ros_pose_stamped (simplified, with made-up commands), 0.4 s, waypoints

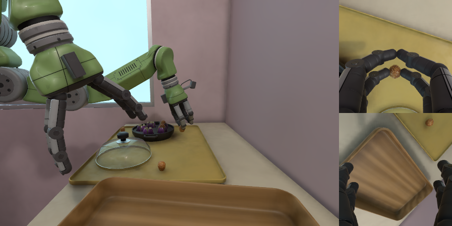R 425 -124 177, 35 13 -93, 80 47 37, 126, tips 18 -74 147, 18 74 147, -18 74 147, -18 -74 147. L 672 184 102, 36 1 -93, 5 -100 1, 0, tips 18 8 144, 18 -6 143, -18 -16 146, -18 16 146. Base. Camera 476 -438 272, 21 96 -20, 98 -21 -2
right_pose: {position: {x: 0.4253, y: -0.1236, z: 0.1766}, orientation: {x: 0.491, y: 0.850, z: 0.147, w: 0.121}}
right_gripper: {position: 0.1261}
right_thumb: {thumb_x: 0.0184, thumb_y: -0.0738, thumb_z: 0.1467}
right_index: {index_x: 0.0184, index_y: 0.0737, index_z: 0.1467}
right_middle: {middle_x: -0.0184, middle_y: 0.0737, middle_z: 0.1467}
right_ring: {ring_x: -0.0184, ring_y: -0.0736, ring_z: 0.1467}
left_pose: {position: {x: 0.6719, y: 0.1841, z: 0.1025}, orientation: {x: -0.983, y: -0.027, z: -0.183, w: 0.000}}
left_gripper: {position: 0.0000}
left_thumb: {thumb_x: 0.0184, thumb_y: 0.0085, thumb_z: 0.1435}
left_index: {index_x: 0.0184, index_y: -0.0056, index_z: 0.1427}
left_middle: {middle_x: -0.0184, middle_y: -0.0164, middle_z: 0.1463}
left_ring: {ring_x: -0.0184, ring_y: 0.0157, ring_z: 0.1462}
base: {forward: 0.0000, left: 0.0000, turn_left: 0.000}

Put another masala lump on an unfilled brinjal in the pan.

right_pose: {position: {x: 0.4251, y: -0.1233, z: 0.1767}, orientation: {x: 0.491, y: 0.850, z: 0.146, w: 0.122}}
left_pose: {position: {x: 0.6204, y: 0.3217, z: 0.1139}, orientation: {x: -0.980, y: -0.086, z: -0.180, w: 0.014}}
left_thumb: {thumb_x: 0.0184, thumb_y: 0.0072, thumb_z: 0.1425}
left_index: {index_x: 0.0184, index_y: -0.0043, index_z: 0.1422}
left_middle: {middle_x: -0.0184, middle_y: -0.0030, middle_z: 0.1411}
left_ring: {ring_x: -0.0184, ring_y: 0.0025, ring_z: 0.1412}
